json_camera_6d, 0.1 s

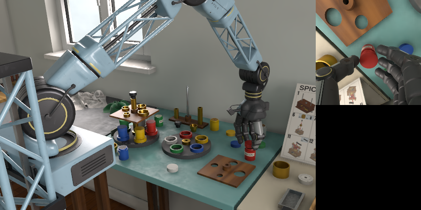R 361 138 1341, 5 93 36, -22 -34 91, 42, tips 0 -33 176, 30 26 178, 0 33 179, -30 28 177. Camera 713, -5 -93 -36
{"arm": {"position": [0.361, 0.138, 1.341], "rotation": [-0.974, 0.128, -0.186, -0.220, -0.343, 0.913], "gripper": 0.042, "thumb": [0.000, -0.033, 0.176], "index": [0.030, 0.026, 0.178], "middle": [0.000, 0.033, 0.179], "ring": [-0.030, 0.028, 0.177]}}

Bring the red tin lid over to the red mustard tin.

{"arm": {"position": [0.356, 0.126, 1.356], "rotation": [-0.974, 0.128, -0.187, -0.220, -0.343, 0.913], "gripper": 0.054, "thumb": [0.000, -0.039, 0.176], "index": [0.030, 0.036, 0.178], "middle": [0.000, 0.039, 0.178], "ring": [-0.030, 0.036, 0.177]}}
